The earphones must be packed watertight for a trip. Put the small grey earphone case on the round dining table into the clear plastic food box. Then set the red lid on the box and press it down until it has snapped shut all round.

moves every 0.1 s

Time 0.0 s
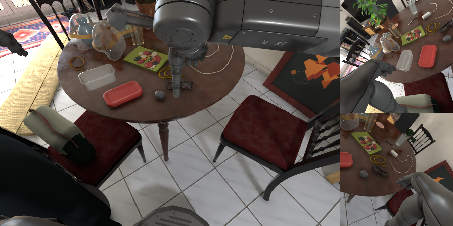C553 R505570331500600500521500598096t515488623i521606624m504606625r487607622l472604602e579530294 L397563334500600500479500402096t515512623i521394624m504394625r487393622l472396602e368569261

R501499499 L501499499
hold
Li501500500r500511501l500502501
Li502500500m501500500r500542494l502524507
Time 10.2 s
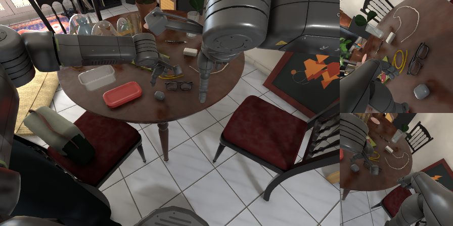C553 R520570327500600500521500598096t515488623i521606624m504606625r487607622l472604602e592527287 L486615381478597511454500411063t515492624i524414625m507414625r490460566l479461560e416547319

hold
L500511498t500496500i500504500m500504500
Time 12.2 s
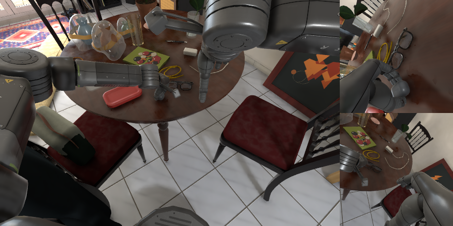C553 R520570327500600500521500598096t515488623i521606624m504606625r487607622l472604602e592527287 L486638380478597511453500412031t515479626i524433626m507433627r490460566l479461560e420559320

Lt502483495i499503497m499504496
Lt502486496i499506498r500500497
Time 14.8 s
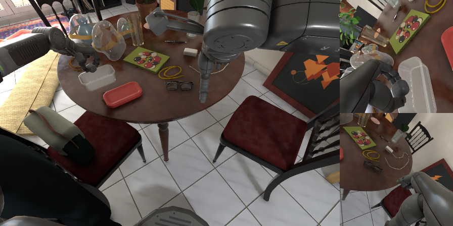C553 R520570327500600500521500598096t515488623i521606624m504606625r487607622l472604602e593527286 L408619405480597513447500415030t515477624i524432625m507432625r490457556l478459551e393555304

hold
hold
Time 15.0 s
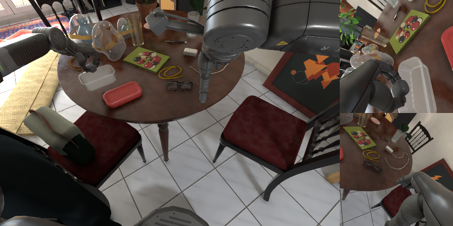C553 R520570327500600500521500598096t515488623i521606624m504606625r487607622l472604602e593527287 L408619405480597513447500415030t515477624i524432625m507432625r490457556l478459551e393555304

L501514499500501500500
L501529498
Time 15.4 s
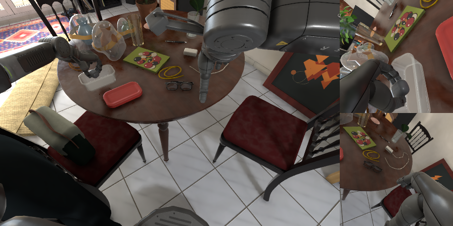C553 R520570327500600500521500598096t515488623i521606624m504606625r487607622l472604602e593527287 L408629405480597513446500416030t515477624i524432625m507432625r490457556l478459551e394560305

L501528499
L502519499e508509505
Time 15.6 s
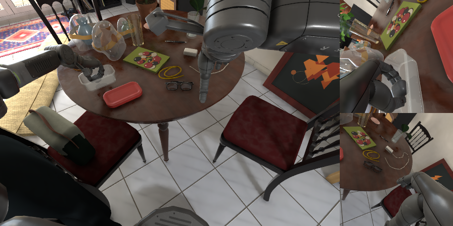C553 R520570327500600500521500598096t515488623i521606624m504606625r487607622l472604602e593527287 L408635405480597513446500416030t515477624i524432625m507432625r490457556l478459551e396564306

L501509498
hold
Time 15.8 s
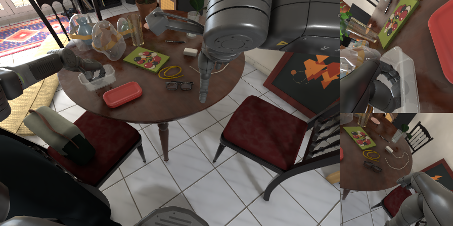C553 R520570327500600500521500598096t515488623i521606624m504606625r487607622l472604602e593527287 L408638405480597513446500416030t515477624i524432625m507432625r490457556l478459551e397564307

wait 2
Lt500488498i500505499m500505499l500499500
Lt500496499i500502499m500502499l500499500
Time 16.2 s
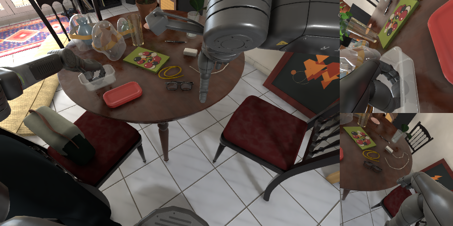C553 R520570327500600500521500598096t515488623i521606624m504606625r487607622l472604602e593527287 L408638405480597513446500416030t515477624i524432625m507432626r490457556l478459551e397564307

Lt500501500i500499500m500499500l500501500
Lt500501500i500499500m500499500l500501500
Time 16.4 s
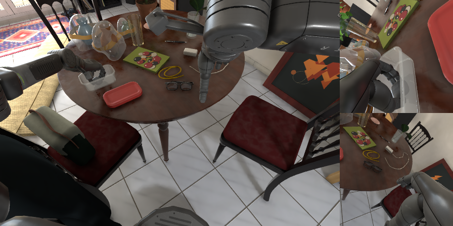C553 R520570327500600500521500598096t515488623i521606624m504606625r487607622l472604602e593527287 L408638405480597513446500416033t515479625i524431625m507431626r490457556l478459551e397564307

Lt500502500i500498500m500498500
Lt500502500i500497500m500498500
Lt500505500i500494500m500493500r500501501l501500501
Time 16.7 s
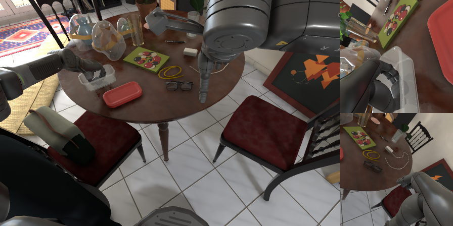C553 R520570327500600500521500598096t515488623i521606624m504606625r487607622l472604602e593527287 L408638405480597513446500416036t515480625i524429625m507429626r490457556l478459551e397564307

Li500494500r500500503l501502503
Lt500502500r500501503l501501505
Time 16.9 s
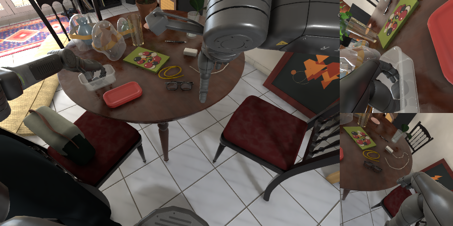C553 R520570327500600500521500598096t515488623i521606624m504606625r487607622l472604602e593527287 L408638405480597513446500416044t515483625i524424625m507424626r490458558l478460553e397564307

Lr500502507
L501495499l500500502
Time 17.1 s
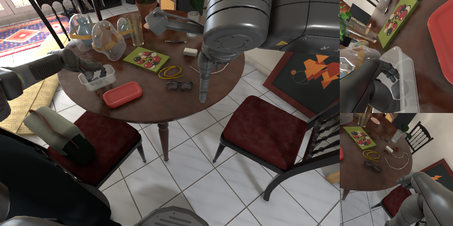C553 R520570327500600500521500598096t515488623i521606624m504606625r487607622l472604602e593527287 L408638405480597513446500416045t515483625i524423625m507423626r490459562l478460556e397564307

L500482499r500500504l500500502
L501466499r500500502
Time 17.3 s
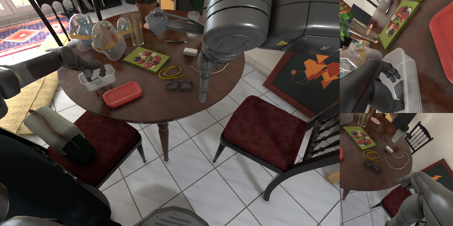C553 R520570327500600500521500598096t515488623i521606624m504606625r487607622l472604602e593527286 L408634405480597513446500416045t515483625i524423625m507423626r490459564l478461557e396563306

L503452497500498499500r500500502
L506449495500495499500l500500502
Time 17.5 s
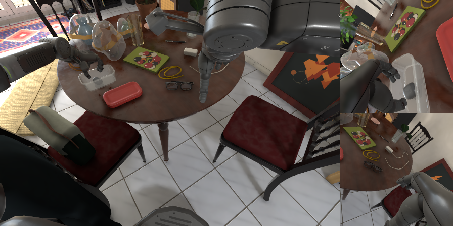C553 R520570327500600500521500598096t515488623i521606624m504606625r487607622l472604602e593527287 L409624405480597513447501415045t515483625i524423625m507423626r490460565l478461557e394558305

L511460491500489497500
L518475488501484495500e491478493
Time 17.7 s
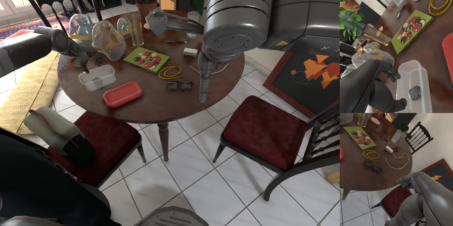C553 R520570327500600500521500598096t515488623i521606624m504606625r487607622l472604602e593527287 L411617403481598512455502411045t515483625i524423625m507423626r490460566l478461559e391553303

L520489486501482495500l501500501e494483495
L521495486501482494500
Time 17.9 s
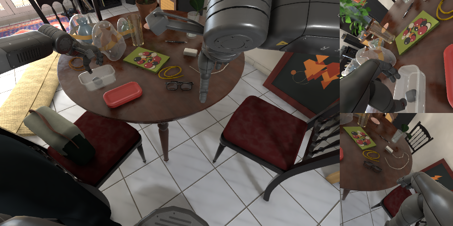C553 R520570328500600500521500598096t515488623i521606624m504606625r487607622l472604602e593527287 L416615400483598511467504406045t515483625i524423625m507423626r490460566l479461559e389549302

L521498486500481494500
L521499486500481494500
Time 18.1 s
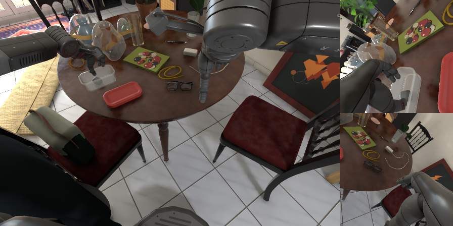C553 R520570328500600500521500598096t515488623i521606624m504606625r487607622l472604602e593527287 L420615398486599509480506402045t515483625i524423625m507423626r490460566l479461559e389548301

L521498487500481495500
L521499486500481495500
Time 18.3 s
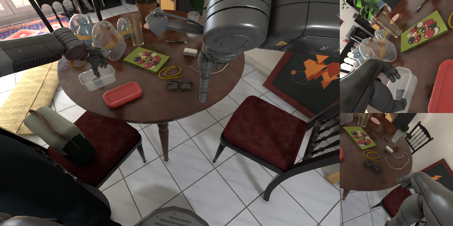C553 R520570328500600500521500598096t515488623i521606624m504606625r487607622l472604602e593527287 L424615395488599507493506400045t515483625i524423625m507423626r490460566l479461559e389548301

L522498486500481495500
L520499486500481495500
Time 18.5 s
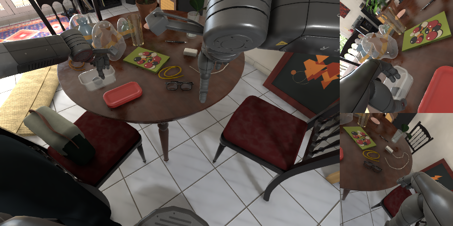C553 R520570328500600500521500598096t515488623i521606624m504606625r487607622l472604602e593527287 L428615392491599506506507400045t515483625i524423625m507423626r490460566l479461559e390548302

L520498487499481496500
L520498487499480496500e511496509
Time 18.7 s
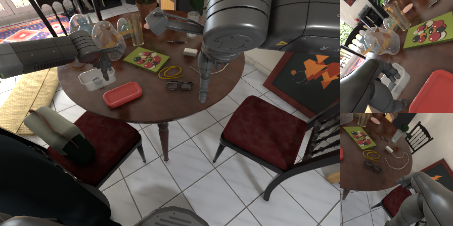C553 R520570328500600500521500598096t515488623i521606624m504606625r487607622l472604602e593527287 L432615390493600504520506402045t515483625i524423625m507423626r490460566l479461559e391548303

L521498487499481496500
L520499486499481496500
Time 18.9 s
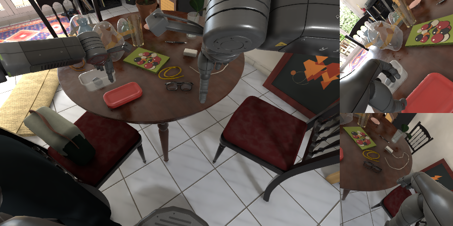C553 R520571328500600500521500598096t515488623i521606624m504606625r487607622l472604602e593528287 L436616387496600503533504406045t515483625i524423625m507423626r490460566l479461559e393547305

L520503486498482496500
L519506487498483497500
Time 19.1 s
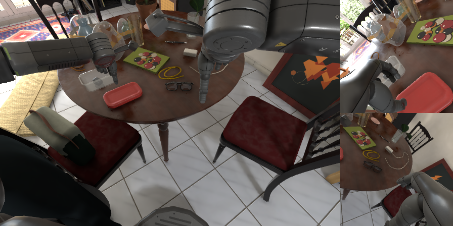C553 R520571328500600500521500598096t515488623i521606624m504606625r487607622l472604602e593528287 L440617385499600502545502411045t515483625i524423625m507423626r490460566l479461559e396548307

L514514491498487498500
L509519494499492499500
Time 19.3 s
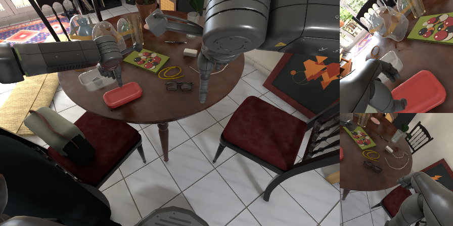C553 R520571328500600500521500598096t515488623i521606624m504606625r487607622l472604602e592528287 L443620383499600500553500415045t515483625i524423625m507423626r490460566l479461559e399549310

L503514497
hold
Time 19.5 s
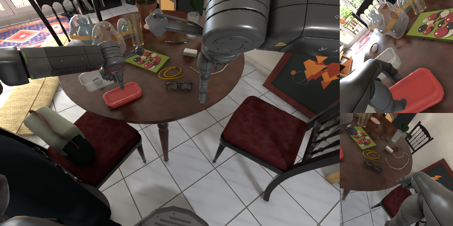C553 R520571328500600500521500598096t515488623i521606624m504606625r487607622l472604602e593528287 L443623383500600500554500416045t515483625i524423625m507423626r490460566l479461559e400551310

hold
hold
hold
